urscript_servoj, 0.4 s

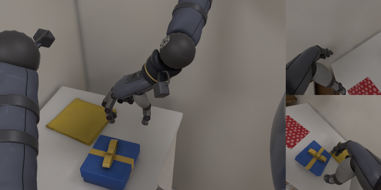R joints 88 49 -123 131 -157 65 -83, 427 -159 170, 0 -1 -100, 99 15 0, 64, tips 15 7 124, 24 86 125, 6 86 125, -10 41 66, -22 39 60. L joints 59 19 -59 94 29 -90 56, 608 52 270, 0 0 -100, -100 0 0, 96, tips 15 12 123, 21 -106 124, 4 -106 125, -13 -107 122, -28 -104 102. Torso joints 821. Camera 206 368 705, 26 -73 -63, -94 -33 0
servoj([1.5320, 0.8634, -2.1553, 2.2888, -2.7437, 1.1266, -1.4473]) # right
rq_move(85) # right
set_thumb([0.015, 0.007, 0.124]) # right
set_index([0.024, 0.086, 0.125]) # right
set_middle([0.006, 0.086, 0.125]) # right
set_ring([-0.010, 0.041, 0.066]) # right
set_little([-0.022, 0.039, 0.060]) # right
servoj([1.0379, 0.3374, -1.0237, 1.6441, 0.5070, -1.5725, 0.9753]) # left
rq_move(0) # left
set_thumb([0.015, 0.012, 0.123]) # left
set_index([0.021, -0.106, 0.124]) # left
set_middle([0.004, -0.106, 0.125]) # left
set_ring([-0.013, -0.107, 0.122]) # left
set_little([-0.028, -0.104, 0.102]) # left
set_torso([0.821])

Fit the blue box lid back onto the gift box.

halt
